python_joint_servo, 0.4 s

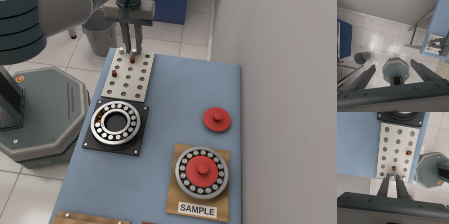R joints 101 50 -115 112 -90 72 -9, 557 -290 36, 0 0 -100, -93 36 0, 22. L joints 109 15 -90 103 -71 91 -92, 520 -14 252, 0 0 -100, 0 -100 0, 128. Torso joints 691. Camera 511 -854 620, 15 48 -87, 97 -23 4
right.servo_j([1.761, 0.880, -2.003, 1.954, -1.567, 1.259, -0.158])
right.gripper.move(0.022)
left.servo_j([1.904, 0.269, -1.564, 1.790, -1.239, 1.594, -1.614])
left.gripper.move(0.128)
torso.move(0.691)

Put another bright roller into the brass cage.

right.servo_j([1.760, 0.880, -2.002, 1.953, -1.566, 1.259, -0.160])
right.gripper.move(0.010)
